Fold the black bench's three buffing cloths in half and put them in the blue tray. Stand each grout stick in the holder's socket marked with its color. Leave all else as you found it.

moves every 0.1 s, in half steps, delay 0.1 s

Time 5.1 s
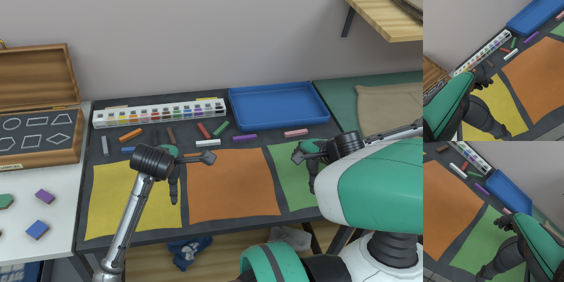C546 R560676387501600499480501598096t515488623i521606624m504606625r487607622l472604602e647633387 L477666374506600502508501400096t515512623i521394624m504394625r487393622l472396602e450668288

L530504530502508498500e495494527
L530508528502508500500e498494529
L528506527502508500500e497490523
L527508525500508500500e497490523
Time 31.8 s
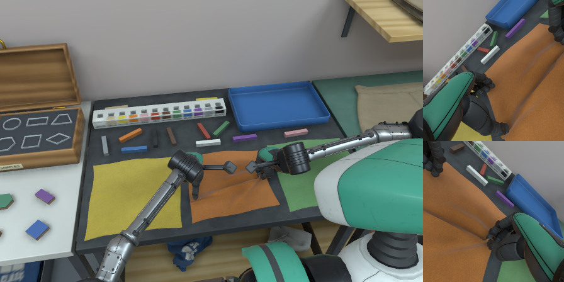C546 R537697400500600500476500597000t518548621i524559625m505557624r488553622l473555609e628643391 L488695394500600500500500400077t515500624i521408625m504408625r487407622l473409609e448655294

L500498498t500499500
L500496498
hold
L502498500
L502498500
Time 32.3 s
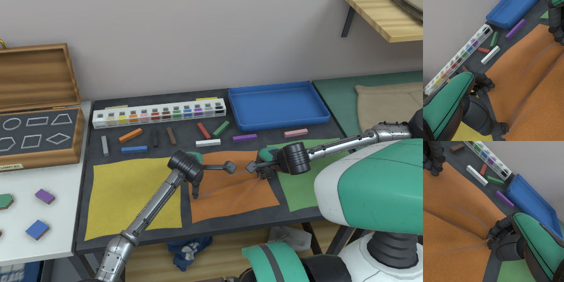C546 R537697400500600500476500597000t518548621i524559625m505557624r488553622l473555609e628643391 L488695394500600500500500400076t515499624i521408625m504408625r487407622l473409609e448655294

L500496498
L500496498
hold
L502498500
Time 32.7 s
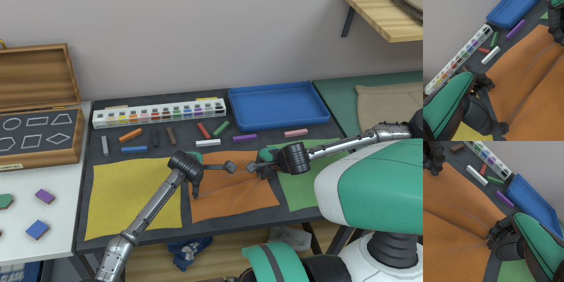C546 R537697400500600500476500597000t518548621i524559625m505557624r488553622l473555609e628643391 L488694393500600500500500400076t515499624i521408625m504408625r487407622l473409609e448654294

hold
L500496500
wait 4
L500502500
L500504500
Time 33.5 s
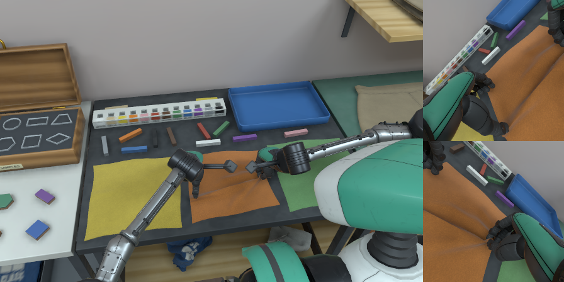C546 R537697400500600500476500597000t518548621i524559625m505557624r488553622l473555609e628643391 L488694393500600500500500400076t515499624i521408625m504408625r487407622l473409609e448654294

L500504498
L500504498
L500504500
L500504500
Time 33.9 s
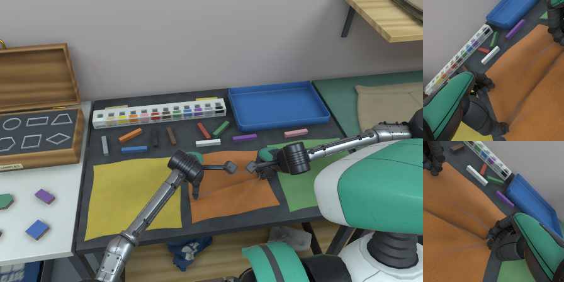C546 R537697400500600500476500597000t518548621i524559625m505557624r488553622l473555609e628643391 L488695393500600500500500400076t515499624i521408625m504408625r487407622l473409609e448654294

L500504500
L500506500
L500510500
L502510500t500501500
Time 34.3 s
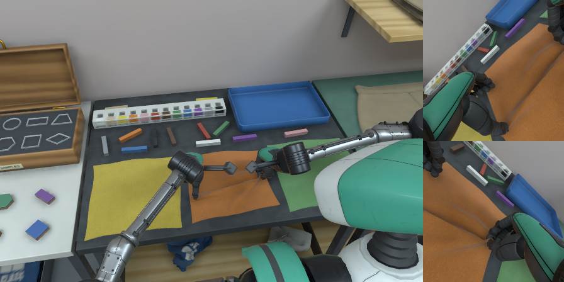C546 R537697400500600500476500597000t518548621i525559625m505557624r488553622l473555609e628643391 L488696393500600500500500400076t515498624i521408625m504408625r487407622l473409609e448655294

L502506500
L500504500
L500504500
hold
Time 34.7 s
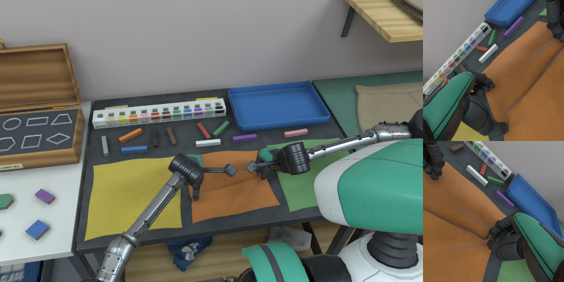C546 R537697400500600500476500597000t518548621i525559625m505557624r488553622l473555609e628643391 L488698393500600500500500400076t515499624i521408625m504408625r487407622l473409609e448655294

hold
hold
Lt500494500i500507500m500505500r500504500l499505501
Lt500488500i500512500m500511500r500510500l499510501
Lt500487500i500513500m500512500r500511500l499510500
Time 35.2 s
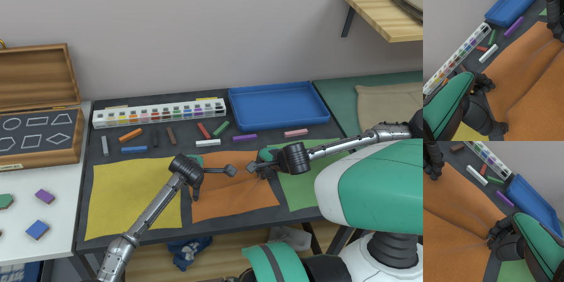C546 R537697400500600500476500597000t518548621i525559625m505557624r488553622l473555609e628643391 L488698393500600500500500400072t515497624i521412625m504409625r487410622l473414610e448655294

Lt500487500i500511500m500512500r500511500
Lt500489500i500505500m500511500r500505500l500500499
Lt500496500i500504500m500505500r500505500l500502500
Lt500496500m500505500r500504500l500502500
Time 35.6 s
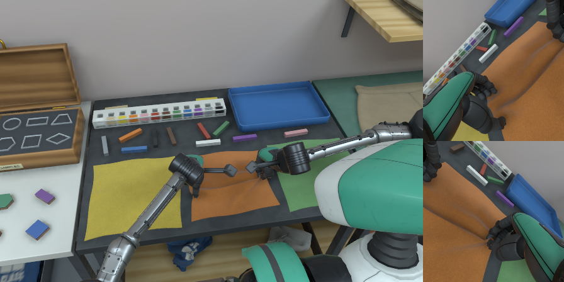C546 R537697400500600500476500597000t518548621i525559625m505557624r488553622l473555609e628643391 L488698393500600500500500400049t514487624i521424625m504422625r487422622l472421609e448655294

Lt501495500
hold
Lt501494500
hold
Lt501487498i500505499m500504499r500505500l500505500
Lt502474495i500512498m501507498
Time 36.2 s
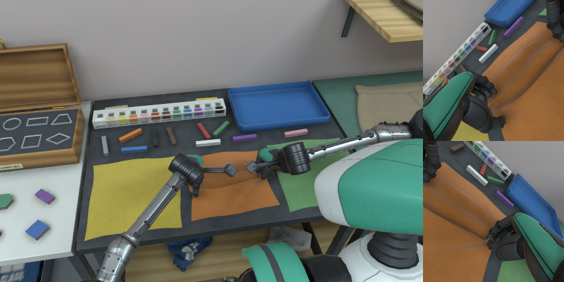C546 R537697400500600500476499597000t518548621i525559625m505557624r488553622l473555609e628643391 L488697393500600500500500400046t515486625i521426625m504424626r487425622l472423609e448655294

Lt503468492i499516497m501510498r500505500l500505500
Lt502480495i499511498r500505500l500505500
Lt500498500i500504500m500506500r500507500l500507500
Lt499507503i500500501r500507499l500507500
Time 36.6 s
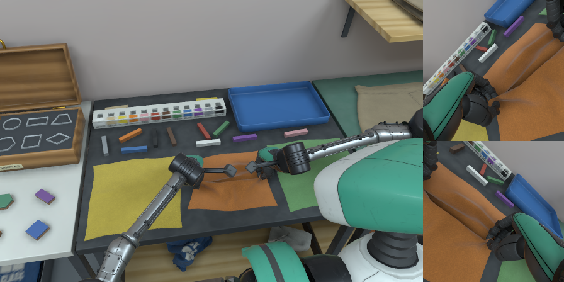C546 R537697400500600500476500597000t518548621i525559625m505557624r488553622l473555609e628643391 L488698393500600500500500400006t517458619i520440623m505434624r487434622l472432609e448655294

Lt499509504m500503501r500506499l500506500
Lt499507503i500499501r500504500l500504500
Lt499505502r500503500l500503500
Lr500503500l500503500
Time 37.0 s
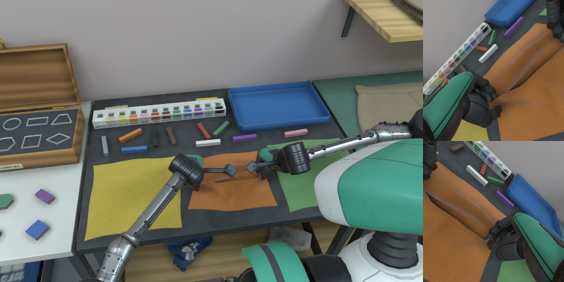C546 R537697400500600500476500597000t518548621i525559625m505557624r488553622l473555609e628643391 L488698394500600500500500400014t516466623i520440624m504435625r487440622l472438609e448655294

Lt500503501i500500501m500502500
Lt500504501r500502500
Lt500496499i500504499m500504499
Lt501483494i500510497m500507498r500501500l501501500
Lt503471488i500516494m500510497r500501500
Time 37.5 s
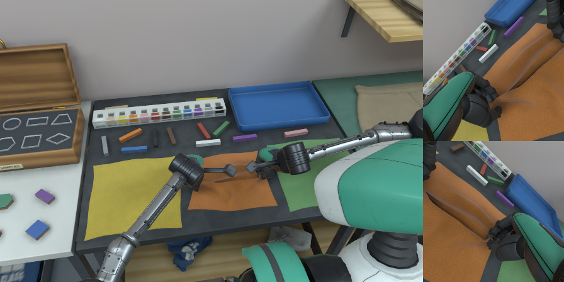C546 R537697400500600500476500597000t518548621i525559625m505557624r488553622l473555609e628643391 L488698393500600500500500400011t516466623i520442624m504438625r487443621l472441609e448655294

Lt503473487i499515494m500509497r500501500l500502500
Lt503476488i499516493m500508497r500502500l500502500
Lt504476487i499517493m500509497r500503500l500503500
Lt504476487i500518493r500503500
Lt504475487i499519492m501509496r500503500l500502500
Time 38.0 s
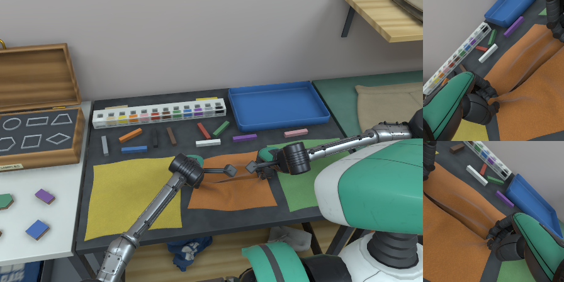C546 R537697400500600500476500597000t518548621i525559625m505557624r488553622l473555609e628643391 L488698393500600500500500400000t515457621i521443624m504443624r487445622l472443609e448655294

Lt504475487i498519492m501510496l500502500
Lt504475487i496519492r500502500l500502500
Li497520492
Lt506475487i500521491m500510496r500502500l500502500
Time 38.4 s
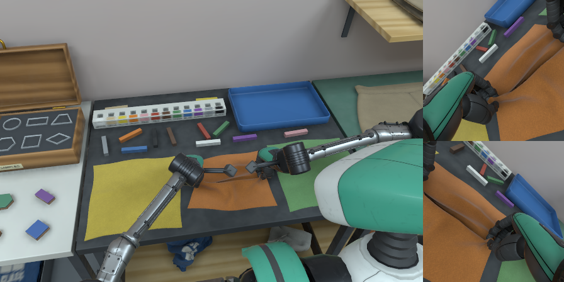C546 R537697400500600500476500597000t518548621i525559625m505557624r488553622l473555609e628643391 L488698393500600500500500400000t513456620i519443625m504444624r487448622l472446610e448655294

Lm501510496
L500502498t505474486i498521490m501511495l500502500
Lt505474486r500501500
R500498500 L502500500
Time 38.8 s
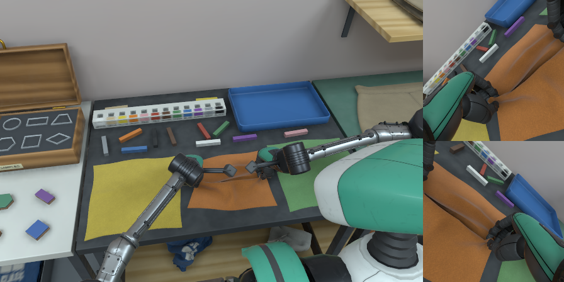C546 R537697400500600500476500597000t518548621i525559625m505557624r488553622l473555609e628643391 L488698393500600500500500400000t514455621i522444625m504445625r487450622l472449610e448655293

R500492500 L500496500i497522490
R500486500 L500490500
R500482500 L500484500t505474486
R500480498 L502482500m500511495r500501500l500501500
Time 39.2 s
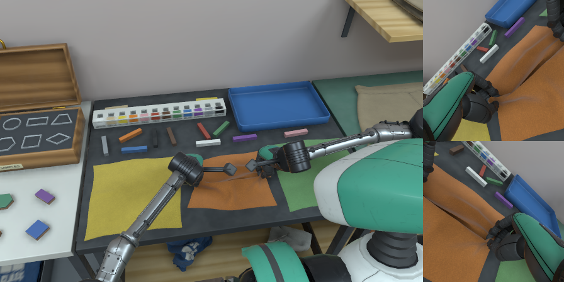C546 R537695400500600500476500597000t518548621i525559625m505557624r488553622l473555609e629642391 L488696393500600500500500400000t515455621i524445625m504445625r487451622l472449610e448655294

R500478498 L500480498i495521491
R500476500 L500480498t505474486m501511495
R500474500 L500478500i496522490m502511495
R500474500 L500478500t506473485i498523489r500501500l500501500
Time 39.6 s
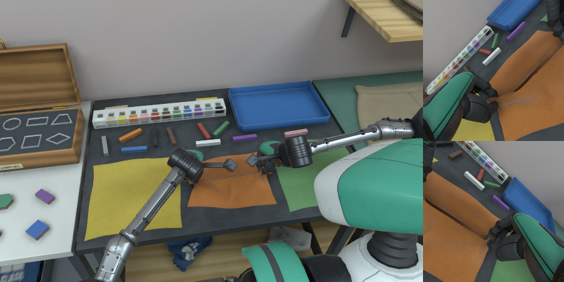C546 R537689400500600500476500597000t518548621i525559625m505557624r488553622l473555609e629640391 L488691393500600500500500400000t513455621i521444626m503446625r487452622l472450610e448654294

R500476500 L500480500
R500478500 L502480500
R500478500 L500480500
R500480500 L500482500
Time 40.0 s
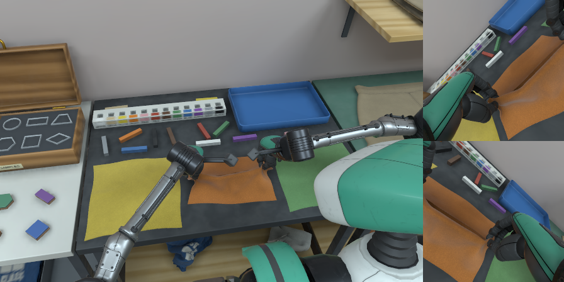C546 R537685400500600500476500597000t518548621i525559625m505557624r488553622l473555609e629639391 L488688393500600500500500400000t513455621i521444626m504446625r487452622l472451610e448654295

R500482498 L500486500
R500486498 L500490500
hold
hold
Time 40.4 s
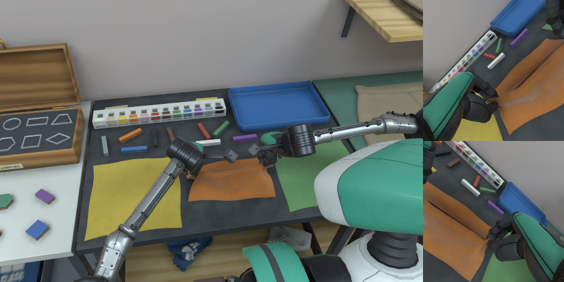C546 R537682400500600500476500597000t518548621i525559625m505557624r488553622l473555609e629637390 L488685393500600500500500400000t513455621i521444626m504446625r487452622l472451610e448654295

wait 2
R502490500502500500500e502490498 L502490500
R502482502e501484496 L502480500
R500476502502500502500 L500474500
R500470502 L500472500502500500500
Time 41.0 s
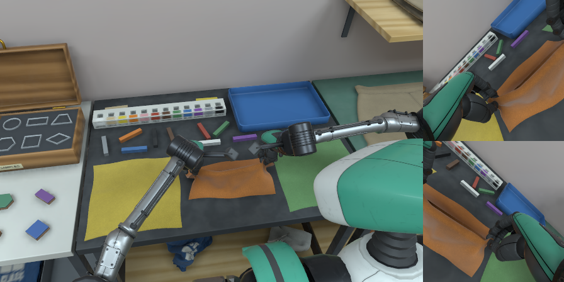C546 R537680400500600501476499597000t518548621i525559625m505556624r488553622l473555609e629636390 L488683394500600500500500400000t513455621i521444626m504446625r487452622l472451610e448654296

R502468502502500500500 L502470502
R502466502 L502466502502498502500
R500466502502500500500 L502466502
R500464502504498499500 L500464502502500500500
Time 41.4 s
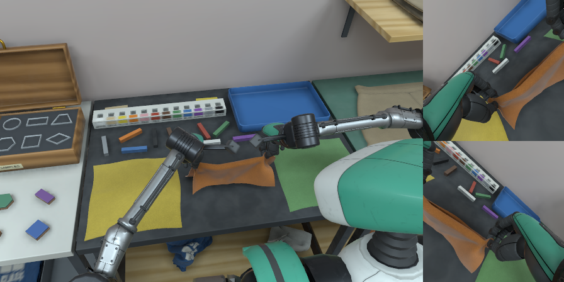C546 R537673400500600502476498597000t518548621i525559625m505556624r488553622l473555609e629633389 L488676394500600502500502400000t513455621i521444626m504446625r487452622l472451610e448653298

R500464502 L500464502504500499500
R503466504502500502500 L502466502
R503470504502500502500 L503468504502500502500
R503472506504500499500 L503472506504500501500
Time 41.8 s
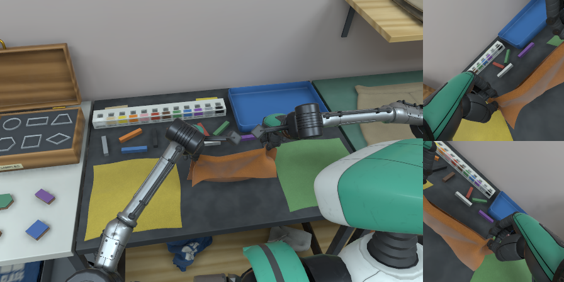C546 R537665401499600504475496597000t518548621i525559625m505556624r488553622l473555609e629630388 L489668395500600504501504400000t513455621i521444626m504446625r487453622l472451610e448653302

R508476513506500499500 L508478513504498499500
R513480524506498501500e520490495 L513480523506498499500
R521482534506498501500 L521482534508500501500
R523484537508500501500 L523484537508500503500e505496538
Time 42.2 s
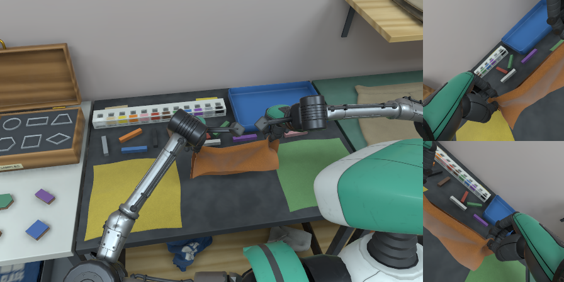C546 R539661404499600508475492596000t518548621i525559625m505556624r488553622l473555609e631628387 L490664398500600507501507400000t513455621i521444626m504446625r487453622l472451610e448653306

R523484539510500503500 L523484539508500503500
R526484541510500501500 L524484541510498501500
R526486543508500501500 L526486543510500501500
R526488545508500501500 L526486543510500501500
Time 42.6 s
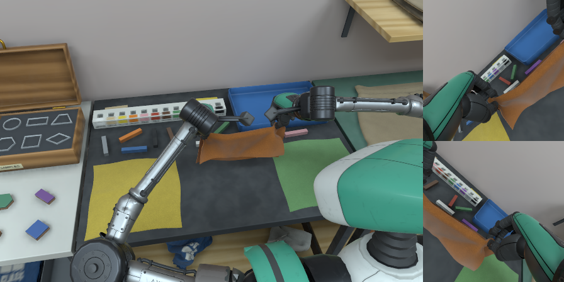C546 R544657413498599514474486596000t518548621i525558625m505556624r488553622l473555609e637628387 L495660407498599513502513401000t513455621i521444626m504446625r487453622l472451610e450652315

R526488545508500501500 L526488543508500501500
R526490543508500501500 L524490543508500501500
R524494543508500501500e526504497 L524496543508498501500
R522498544508500501500e524504497 L522500544508498501500
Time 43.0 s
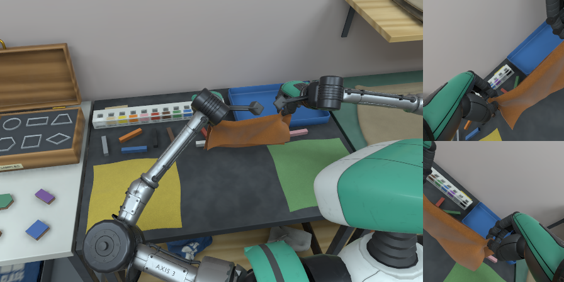C546 R549655424497598520474480595000t518548621i525558625m505556624r488553622l473555609e642630387 L500658417497598519501519402000t513455621i521444626m504446625r487453622l472451610e453653325

R522500546508500501500e522506499 L522500546508500501500
R522502548508500501500 L522500548508500501500
R523500549508498501500 L523500549508500501500
R523500549506498503500 L523500549508500501500
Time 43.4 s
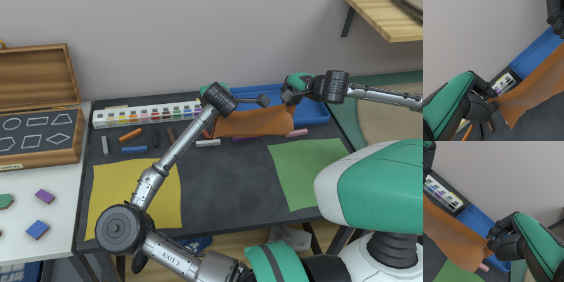C546 R554655434497597526474474593000t518548621i525558625m505556624r488552622l473555609e647631386 L505658427497597524502524403000t513455621i521444626m504446625r487453622l472451610e457653333

R523500551506500503500 L523502549508498501500
R523500551508500501500 L523502551508498501500
R525500551508500501500 L523500551508500501500
R523502551508500501500e512508498 L523500551508500501500
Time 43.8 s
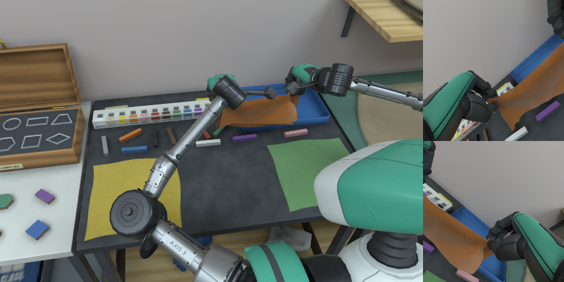C546 R559655446495595530474470592000t518548621i525558625m505556624r488552622l473555609e650634386 L510658439496596529502529404000t513455621i521444626m504446625r487453622l472451610e462654341

R523502553508500501500e508506499 L523502551508500501500
R523500553506500501500e506504499 L523502551508500501500
R523500551506500501500 L523500549508498501500
R523500551508500501500 L523502551508498501500
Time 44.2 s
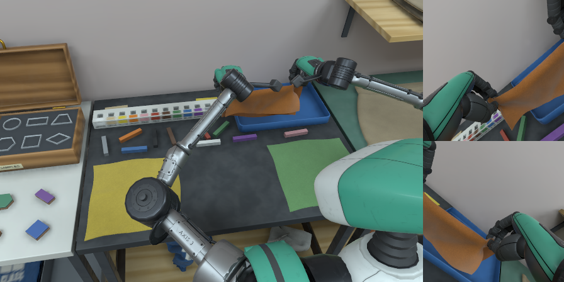C546 R564656458495594535474465590000t517548621i525558625m505556624r488552622l473555609e652635386 L515659451495594534502534406000t513455621i521444626m504446625r487453622l472451610e469654349

R523500551508498501500 L523500551508500501500e532494528
R523502549508498501500 L523502549506500501500
R523502549506500503500 L520500548508498501500
R522500548506500503500 L520500546508498501500
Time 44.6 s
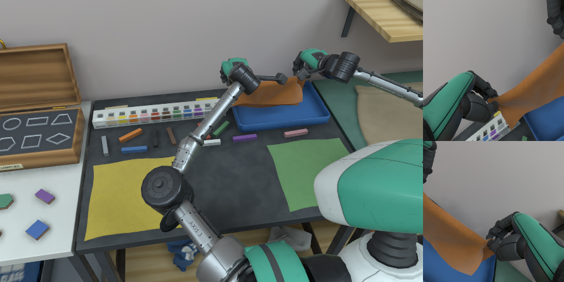C546 R569656471494591540473460588000t517548621i525558625m505556624r488552622l473555609e652639387 L520660464494592539502539408000t513455621i521444626m504446625r487453622l472451610e478653357

R520500546506500501500 L520500546506500501500
R518500546508500501500 L520500546506500501500
R518500544 L518500542508500501500
R518500542506500501500 L517502540508500501500
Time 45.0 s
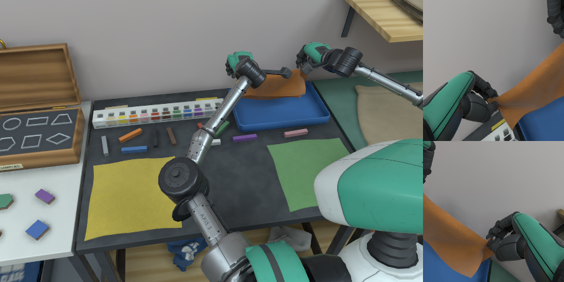C546 R573657482493589544474456586000t517548621i525558625m505556624r488552622l473555609e651641388 L525660474493590543502543410000t513455621i521444626m504446625r487453622l472451610e487653362

R517500538506500501500e492500503 L517502538506498501500
R517500536506500501500 L517500536506498501500
R517498534506500501500 L515500534506500501500
R514500532 L512500531
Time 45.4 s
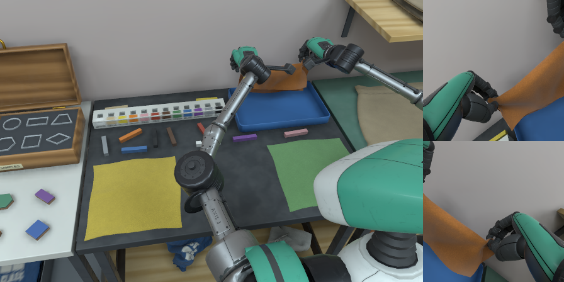C546 R577657491492588547474452584000t517548621i525558625m505556624r488552622l473555609e649641389 L528660483492588547503547412000t513455621i521444626m504446625r487453622l472451610e495652366

R514500528504500499500 L512500529504500499500
R511498525506500499500 L511500525
R506498515 L508498513504500501500
hold
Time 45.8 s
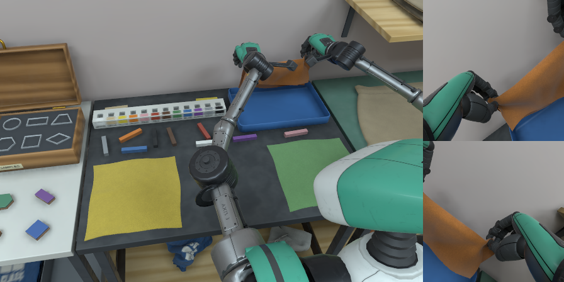C546 R579657497492586550474450583000t517548621i525558625m505556624r488552622l473555609e646642389 L531661489492587548502548413000t513455621i521444626m504446625r487453622l472451610e502651368

L498498498
hold
hold
hold
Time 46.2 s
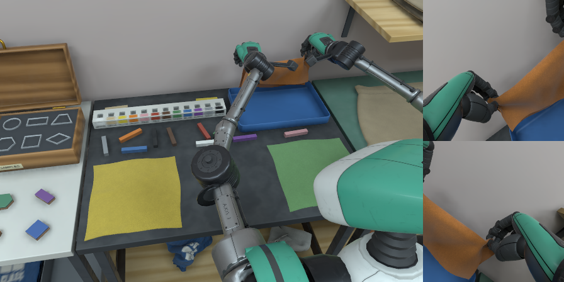C546 R579657497492586550474450582000t517548621i525558625m505556624r488552622l473555609e646642389 L531660489492587549502549413000t513455621i521444626m504446625r487453622l472451610e501651368

hold
hold
hold
hold
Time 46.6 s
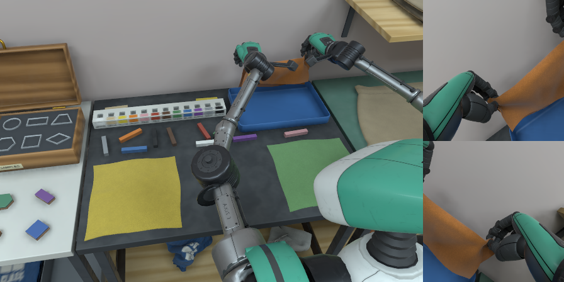C546 R579657497492586550474450582000t517548621i525558625m505556624r488552622l473555609e646642389 L531660489492587549502550413000t513455621i521444626m504446625r487453622l472451610e501651368

hold
hold
hold
hold
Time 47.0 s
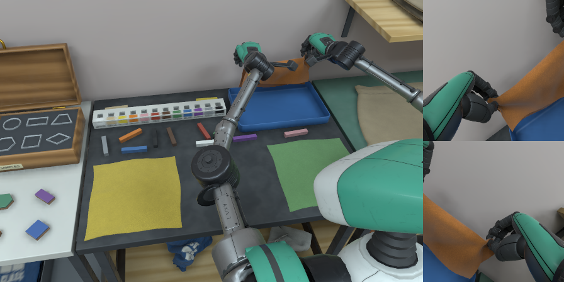C546 R579657497492586550474450582000t517548621i525558625m505556624r488552622l473555609e646642389 L531660489492587549502550413000t513455621i521444626m504446625r487453622l472451610e501651368

hold
hold
hold
hold
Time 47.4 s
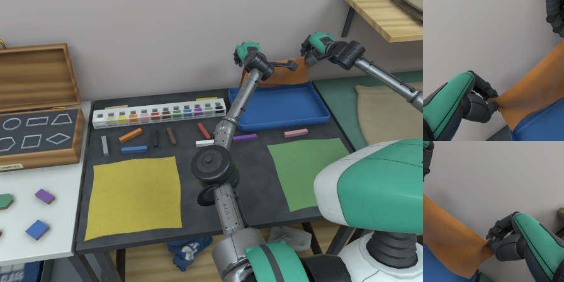C546 R579657497492586550474450582000t517548621i525558625m505556624r488552622l473555609e646642389 L531660489492587549502550413000t513455621i521444626m504446625r487453622l472451610e501651368

hold
R502508498 L500508500
R502518498 L502518498e496504501
R500528498 L502526498e492508497
R499530496 L500530498e492512497
R499532496 L499534496
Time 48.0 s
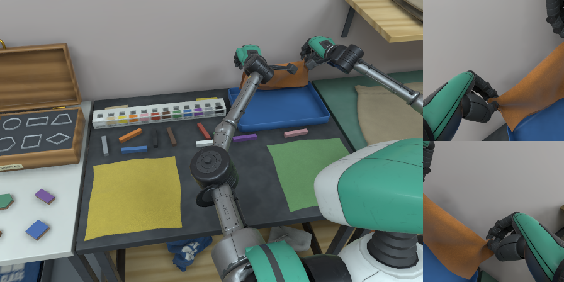C546 R579661497492586550474450582000t517548621i525558625m505556624r488552622l473555609e647644389 L531664489492587549502550413000t513455621i521444626m504446625r487453622l472451610e500652368

R500532498 L501530496
R502532498 L501530496
R501528496 L499528496
R501520490 L501520494
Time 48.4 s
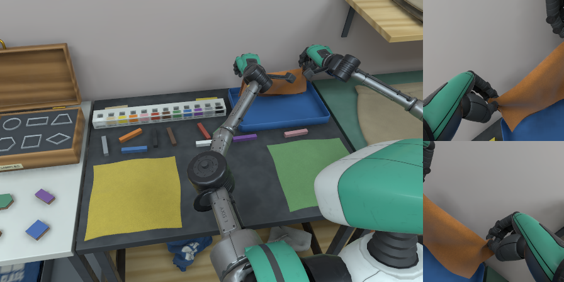C546 R580669496492586550474450582000t517548621i525558625m505556624r488552622l473555609e649648389 L531672488492587549502550413000t513455621i521444626m504446625r487453622l472451610e498657367

R502512484 L502514488
R504510481 L502510484
R503510479500500502500 L502510484
R503510479 L504510483502500500500
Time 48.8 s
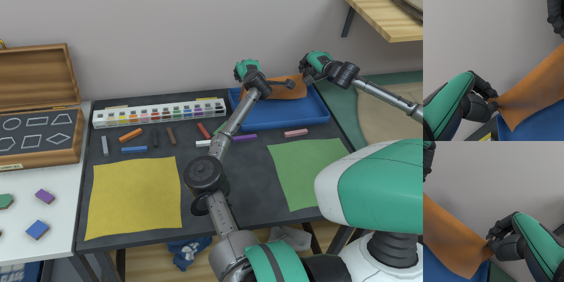C546 R580672494492586550474450582000t517548621i525558625m505556624r488552622l473555609e652649389 L531675486492587549502550413000t513455621i521444626m504446625r487453622l472451610e496659366

R505510479e519498493 L504508481
R503510477 L504508481
R503510477502498500500 L502510484
R503514479 L502512484
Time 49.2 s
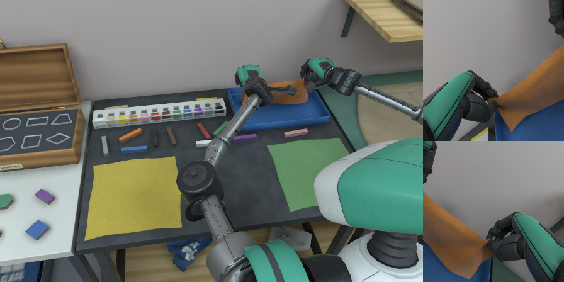C546 R581674488491586551474449582000t517548621i525558625m505556624r488552622l473555609e657650387 L532677482492586550502551414000t513455621i521444626m504446625r487453622l472451610e491662364

R503516479 L504514483502500500500
R503518479 L504514483
R503518479 L504516483e487504492
R503518479502500500500 L504514483
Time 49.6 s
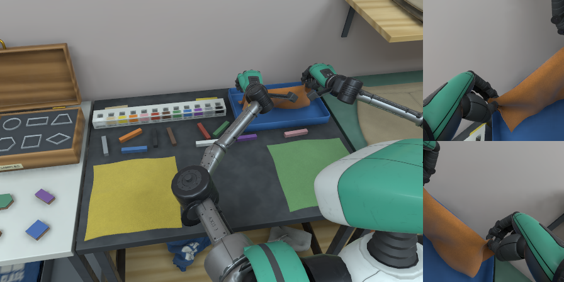C546 R582678485491585551474448581000t517548621i525558625m505556624r488552622l473555609e660651386 L533680479492586551502551414000t513455621i521444626m504446625r487453622l472451610e489664363

R504518481 L502512484502500500500
R504520481 L504518483
R502520482 L502518486
R504520481 L502518486
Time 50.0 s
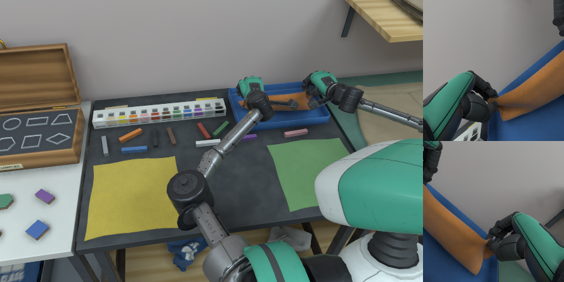C546 R582682481491585552474447581000t517548621i525558625m505556624r488552622l473555609e663654384 L534684475492585552502552415000t513455621i521444626m504446625r487453622l472451610e486666361

R504522481 L502516486500500502500
R504522481 L502518486
R504524481 L502522486
R502524484e509504495 L502520488
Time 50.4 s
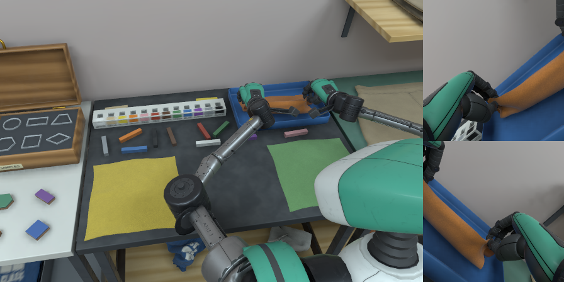C546 R583686477491585553474447581000t517548621i525558625m505556624r488552622l473555609e666656383 L534688472491585552502552415000t513455621i521444626m504446625r487453622l472451610e485668360

R502522484 L502518488
R502516486 L503516490
R502516488 L503512492
R501508494 L501506494
